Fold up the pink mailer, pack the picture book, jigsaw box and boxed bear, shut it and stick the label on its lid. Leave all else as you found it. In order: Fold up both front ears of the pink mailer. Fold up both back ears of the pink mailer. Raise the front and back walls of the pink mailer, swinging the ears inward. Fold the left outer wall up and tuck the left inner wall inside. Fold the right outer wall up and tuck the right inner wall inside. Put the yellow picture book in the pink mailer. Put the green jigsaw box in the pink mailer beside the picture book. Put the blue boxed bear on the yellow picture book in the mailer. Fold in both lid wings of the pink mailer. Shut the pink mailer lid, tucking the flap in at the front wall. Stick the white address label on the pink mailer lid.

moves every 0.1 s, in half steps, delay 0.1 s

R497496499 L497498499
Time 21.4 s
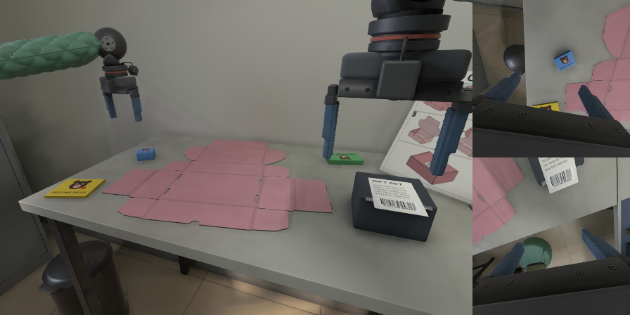C523 R543536321500600500588500452110e565500198 L409548445500600500588500452110e293510397

hold
R497498499
Re502494513 Le511500504
Re502488513 Le509496505
Re503484512 L497498499e509494505
Re503484510 Le509494505
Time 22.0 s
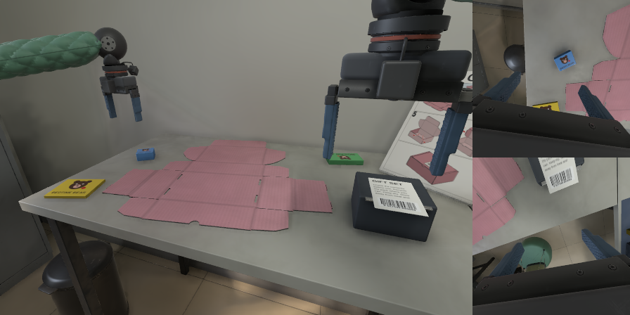C523 R543536321500600500588500452110e565499198 L409548445500600500588500452110e293509398

Re503484510 L497500499e509492505
R497498499e503480512 L497500499e509490505
Re503476512 Le509486505
Re503476512 Le509484505
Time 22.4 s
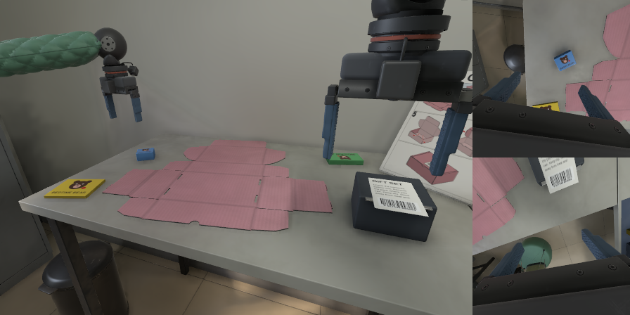C523 R543536321500600500588500452110e565496197 L409548445500600500588500452110e292506398

Re503474512 Le509484505
Re503472512 Le509482505
Re503472512 Le509484505
Re503474512 Le510484506
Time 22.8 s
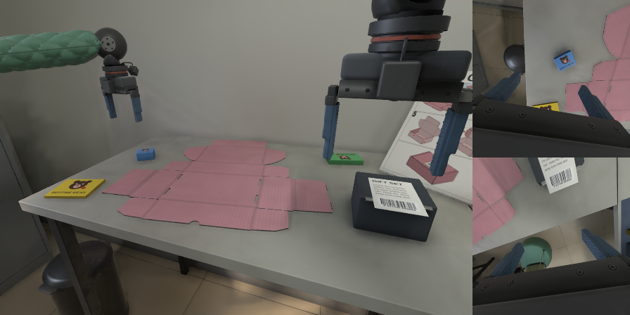C523 R543536321500600500588500452110e566491197 L409548445500600500588500452110e291502398

Re504472513 Le510482506
Re504468513 Le510480506
Re504466513 Le510478506
Re504466513 Le512478506
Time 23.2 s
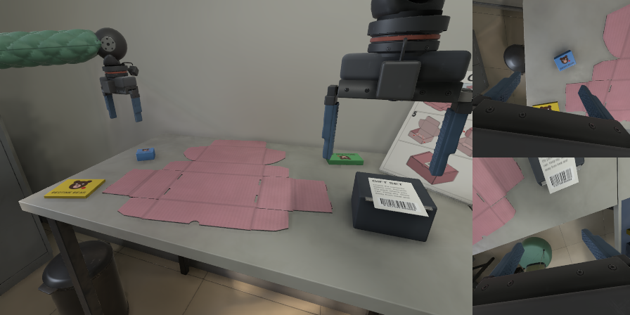C523 R543536321500600500588500452110e566485196 L409548445500600500588500452110e291497398

Re502464514 Le512478506
Re502468514 Le512482506
Re503470516 Le512482506
Re503468516 Le513478505
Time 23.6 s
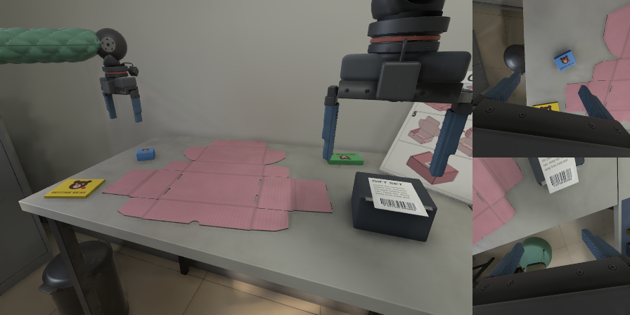C523 R543536321500600500588500452110e567478196 L409548445500600500588500452110e291491399

Re503470516 Le513482505
Re503470516 Le513484505
Re504468518 Le513482505
Re502466519 Le514478507
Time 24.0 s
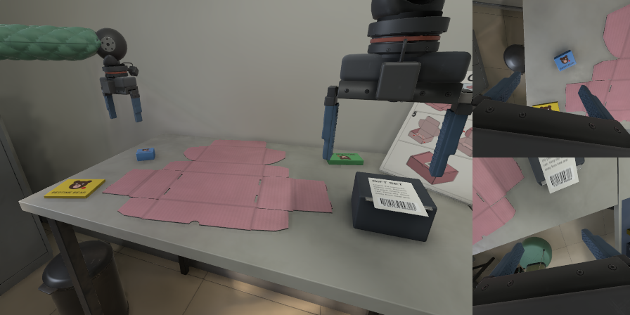C523 R543536321500600500588500452110e567472197 L409548445500600500588500452110e291486399

R497496499e502468519 Le515480504
Re502472519 L497496499e515486504
Re502478519 Le513490505
R497494499e502482519 Le515492504
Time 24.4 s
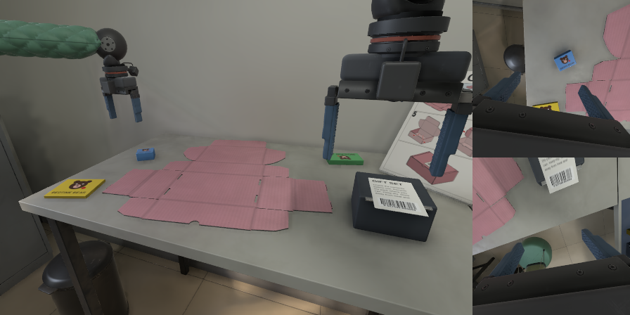C523 R543536321500600500588500452110e568466197 L409548445500600500588500452110e291481399

Re502486519 L497496499e515496504
Le513500505
hold
hold
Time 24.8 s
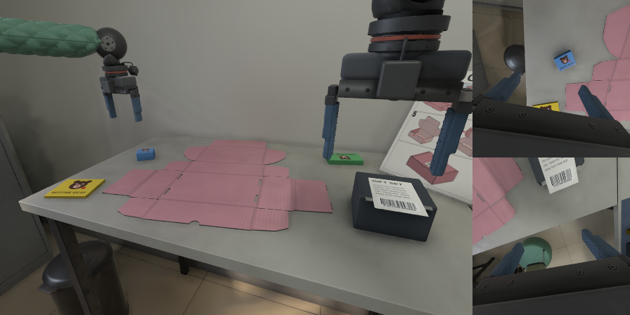C523 R543536321500600500588500452110e568462198 L409548445500600500588500452110e291479399

hold
hold
hold
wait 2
R495496498 B500499500
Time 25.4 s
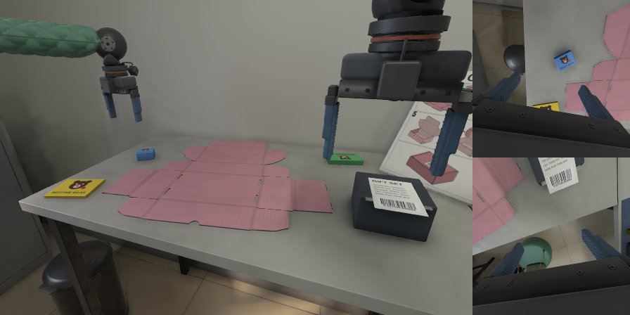C523 R543536321500600500588500452110e568462198 L409548445500600500588500452110e291479399

B500498501
R494496496 L497498499 B501497502
R494496496 L496496502 B501496502
R491496495500502500500 L496498502500502500500 B501495502
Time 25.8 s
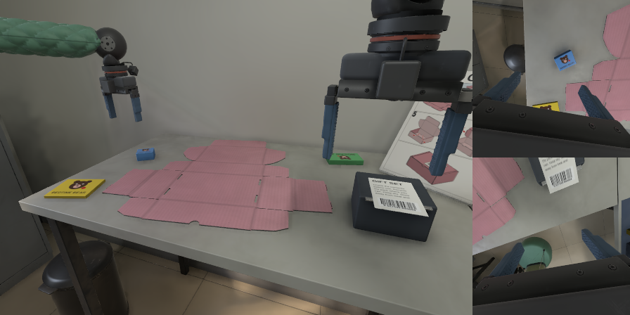C523 R543536321500600500588500453110e569462198 L409548444500600500588500453110e291479399

R489496496 L496496502 B501494503
R488496494 L494496501 B501493504
R488496494500502500500 L495496503500502500500 B501492504
R486496493 L495498503 B502491504
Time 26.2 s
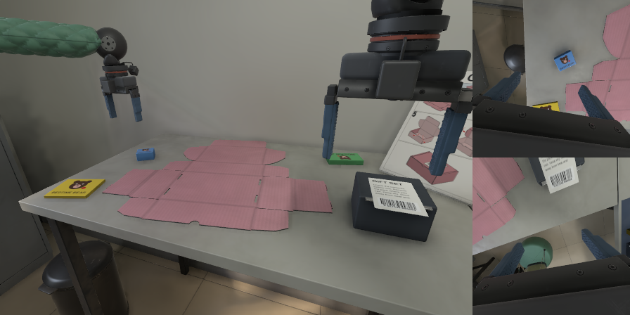C523 R543536321500600500588500453110e571462198 L409548445500600500588500452110e292479397

R486496493500502500500 L495498503500502500500 B502490505
R486496493500502500500 L495498503 B502489506
R483496493500502500500 L493498503500502500500 B502488506
R482496491500502500500 L495496503502504499500 B502488506
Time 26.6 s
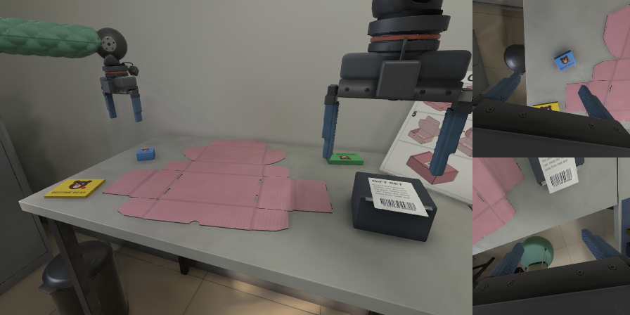C523 R543536321500600500588500452110e576462199 L409548445499600500588500453110e293479394

R480496490500504500500 L493496503 B502487506
R480496490 L493496503500502500500 B502486507
R480496492500502500500 L494498505500504500500 B503485507
R479498492500504500500 L494498505 B503485508
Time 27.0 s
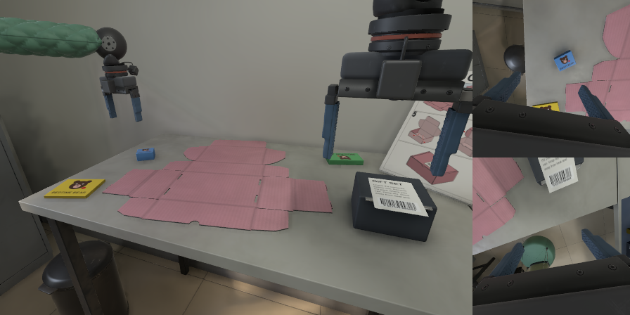C523 R543536321500600500588500452110e581463201 L409548445500600500588500452110e295479391

R479498492 L494498505500502500500 B503485508
R477496489500504500500 L491498504500504500500 B502484508
R476494487 L491496504 B503483508
R479496488500502500500 L493496503500504500500 B503483508
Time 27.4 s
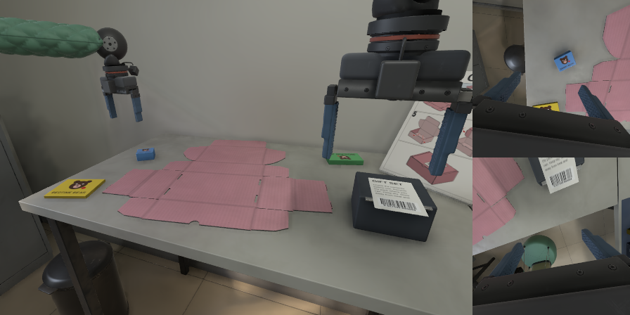C523 R543536321500600500588500452110e588463203 L409548445500600500588500452110e297479387

R478498491500504500500 L492496506 B503483509
R478500491500504500500e500500518 L492500506500504500500e513500505 B503483509
R475496490500504500500e499494516 L490498507 B503483509
R477496489 L492496506499504498500 B503483508
